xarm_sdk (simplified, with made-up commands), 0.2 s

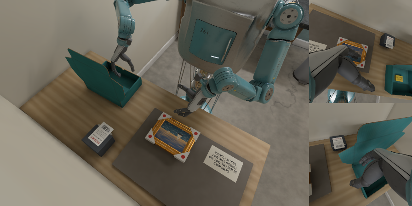R 447 -296 254, 9 50 -86, 63 -70 -34, 64, tips 15 7 125, 21 86 126, 4 86 126. L 458 19 278, -13 -83 -54, -67 -33 66, 96, tips 15 12 123, 21 -104 125, 4 -107 125. Base. Camera 859 167 922, -43 -30 -85, -55 83 -1
right.set_servo_cartesian([447.0, -295.5, 254.0, -158.5, -22.3, 33.9])
right.set_gripper_position(562)
right.move_thumb(15.0, 7.5, 124.5)
right.move_index(20.7, 85.7, 125.6)
right.move_middle(4.1, 86.3, 125.6)
left.set_servo_cartesian([457.9, 18.9, 278.2, 129.1, -31.0, -31.7])
left.set_gripper_position(850)
left.move_thumb(15.1, 11.9, 122.7)
left.move_index(21.2, -104.4, 124.7)
left.move_middle(4.1, -106.6, 125.1)
base.move(0.0, 0.0, 0.0)

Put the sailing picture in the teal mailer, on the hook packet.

right.set_servo_cartesian([466.9, -235.8, 246.3, -148.6, -23.3, 24.0])
right.set_gripper_position(561)
right.move_thumb(15.1, 7.6, 124.1)
right.move_index(20.7, 85.6, 125.6)
right.move_middle(4.1, 86.2, 125.1)
left.set_servo_cartesian([465.6, 43.8, 264.5, 125.1, -24.8, -23.3])
left.move_thumb(14.4, 11.7, 123.5)
left.move_index(21.1, -105.4, 124.4)
base.move(0.0, 0.1, 0.0)
